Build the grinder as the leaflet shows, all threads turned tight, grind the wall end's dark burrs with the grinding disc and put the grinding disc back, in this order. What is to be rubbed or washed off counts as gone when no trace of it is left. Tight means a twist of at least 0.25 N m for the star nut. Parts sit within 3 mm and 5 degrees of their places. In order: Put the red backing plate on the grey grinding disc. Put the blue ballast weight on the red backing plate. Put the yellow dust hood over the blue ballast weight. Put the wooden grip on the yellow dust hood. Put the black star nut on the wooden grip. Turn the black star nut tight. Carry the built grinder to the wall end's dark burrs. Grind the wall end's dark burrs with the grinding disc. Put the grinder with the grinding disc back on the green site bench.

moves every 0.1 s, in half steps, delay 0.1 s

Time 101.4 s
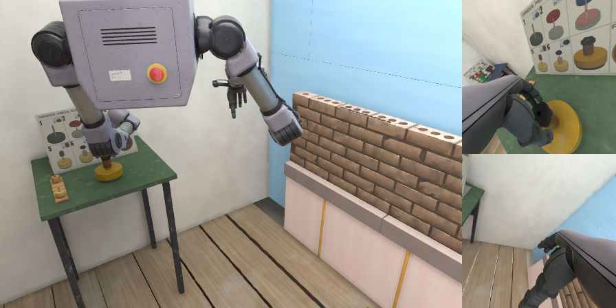C526 R499612585501600504497496600096t515488623i526605624m505606625r484606622l460602603e541599498 L351659587501600501600499502057t515489624i524418625m505417625r489460566l473462560e391608507

L496498500496396502500
L496496500498398500500t500499500i500501500m500501500
L498496498498416500500t500495500i500504500m500504500
L498496498498444500500i500505500m500505500
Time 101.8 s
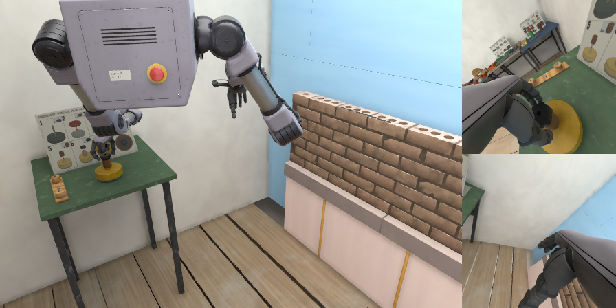C526 R499612585501600504497496600096t515488623i526605624m505606625r484606622l460602603e541599498 L351659587500600501568499573056t515489624i524418625m505418625r489460566l473462560e387598527

L500498498498468500500t500495500i500505500m500505500
L500500500498488500500t500496500i500505500m500505500
L500500500t500496500i500505500m500505500
Lt500499500i500501500m500501500
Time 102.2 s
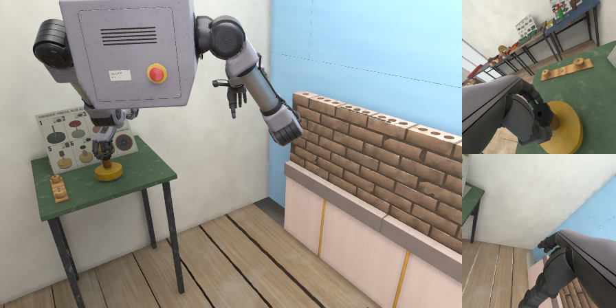C526 R499612585501600504497496600096t515488623i526605624m505606625r484606622l460602603e541599498 L351659587499600500546500589046t515485624i523424625m505423626r489460566l473462560e384593534

Lt501482497i499509498m500508497r500500499l500500499
L500506500500512498500t503466490i499516496m500515494r500500497l500500497
L500512500500528498500t504457485i498522495m500521493
L502512500500556500500m500520493r500500497
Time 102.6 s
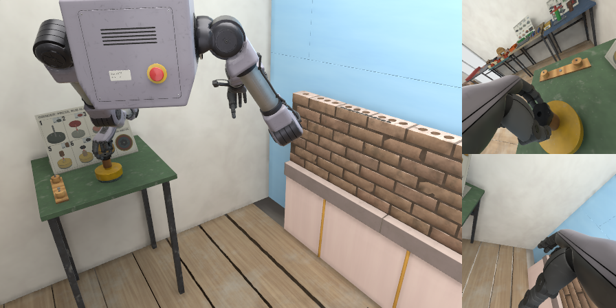C526 R499612585501600504497496600096t515488623i526605624m505606625r484606622l460602603e541599498 L351659587500600500552500586042t515482624i523425625m505425625r489460564l473462558e384593533

L502512500500586500500t505458485i498523494m500521493r500500497l500500498
L504512498500600500500m500522493l500500498
L506512498500604500500r500500497l500500498
L506512498500606500500t507458484r500499497l500500498
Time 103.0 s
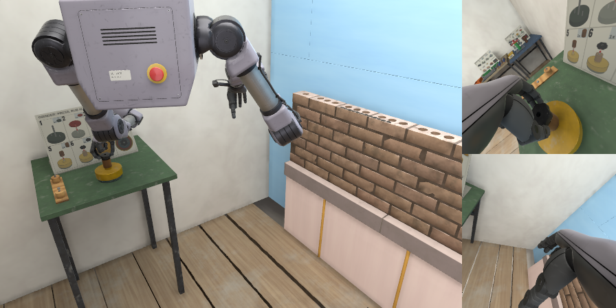C526 R498612585501600504497496600096t515488623i526605624m505606625r484606622l460602603e541599498 L351659588500600500592500538041t513482624i523426625m505425625r489460561l473462555e389602520

L506512496500604500500
L504512496500606500500i498521494r500499498l500499498
L504512496500606500500
L504512494500604498500t507457484r500499498l500499498
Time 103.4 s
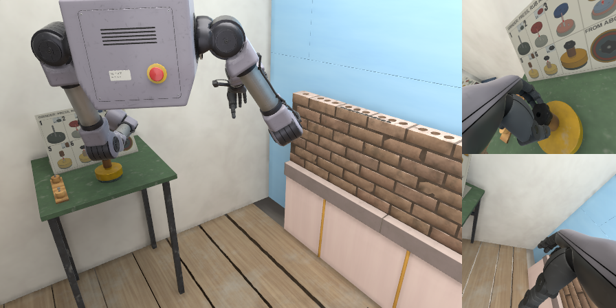C526 R498612585501600504497496600096t515488623i526605624m505606625r484606622l460602603e541599498 L351660588500600499592500461041t514482624i523426625m505425625r488459558l473462553e390610500

L504512494500604498500
L502512494500604498500
L502512494500604498500t507457484r500499499l500499499
L502512494500604498500
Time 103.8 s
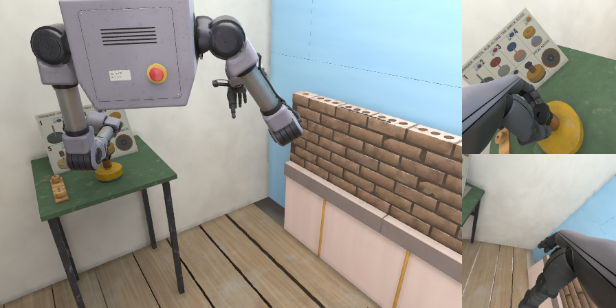C526 R498612585501600504497496600096t515488623i526605624m505606625r484606622l460602603e541599498 L351660587500600499537500407041t515482624i523427625m505426625r488458556l473461551e379612486

L502512494500604498500
L500512494500604498500
L500512494498606498500
L500512494498604498500
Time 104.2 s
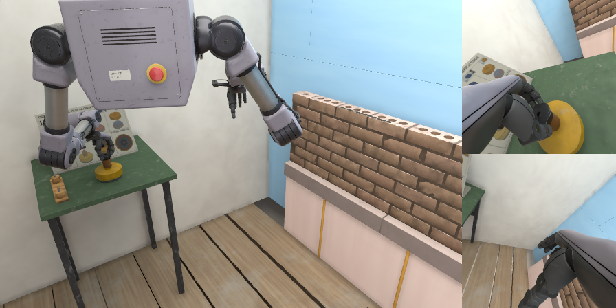C526 R498612585501600504497496600096t515488623i526605624m505606625r484606622l460602603e541599498 L351660587499600500460500408041t517482624i523427625m505426625r488457555l472460551e360609485

L500512494498604498500
L498512494498604498500
L498512496498604498500
L498512496498606498500t502457484i498521495m500519494l500499500
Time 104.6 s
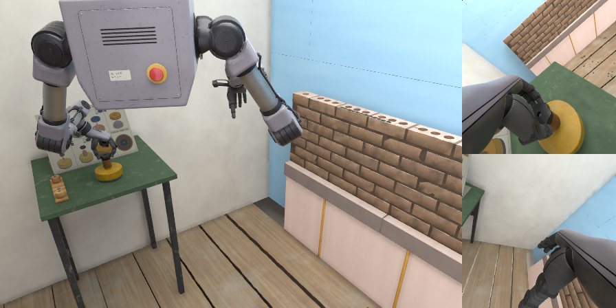C526 R498612585501600504497496600096t515488623i526605624m505606625r484606622l460602603e541599498 L351660586499600501407499463041t518482624i523426625m505426624r488457555l472460551e351602501

L498512496498606500500t501461488i498519496m500517495
L498506496498586500500t500481496i499509498m500508498
L500502498498556500500t501501500i500501500m500501500l500501500
L500500498498532500500t501501500i500500499m500501500
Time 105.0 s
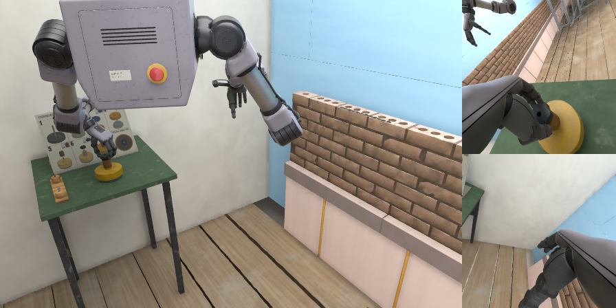C526 R498612585501600504497496600096t515488623i526605624m505606625r484606622l460602603e541599498 L351660586501600501406500533043t517483624i523425625m505425625r488457555l472460551e358593526

L500500498498514502500t501501500i500499500m500500499
L500502498498504502500
Lt500501500i500499501m500499500
Lt500505499i500495500m500495500r500501502l500500501
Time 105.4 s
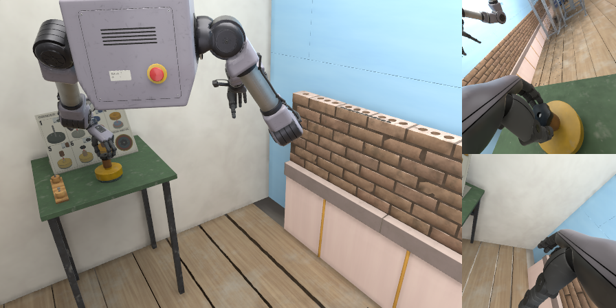C526 R499612585501600504497496600096t515488623i526605624m505606625r484606622l460602603e541599498 L351660586500600500408500539046t518485624i523424625m505424624r488457555l472461551e359592528

Lt499507500i501492500m500491501r500501505l500501504
L500500500t498504500i501494500r500501505l500502506
Lt498501500i500498500m500497500r500501505l500502506
L500498500500486500500t498498500m500501500r500501505l500501505
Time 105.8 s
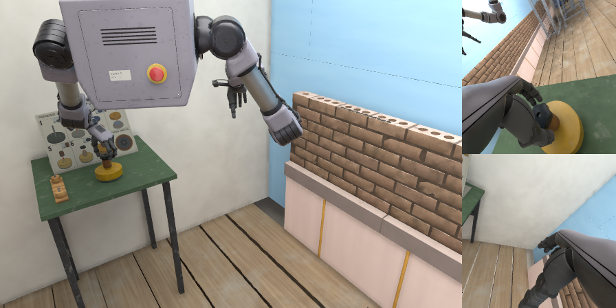C526 R499612585501600504497496600096t515488623i526605624m505606625r484606622l460602603e541599498 L351660586500600500408500539060t516491624i524417625m505416625r488458560l473462555e359592528

L500496500500468500500m500502500r500501505
L500498498500440500500r500501504
L500500500502414500500
L502502498502400500500
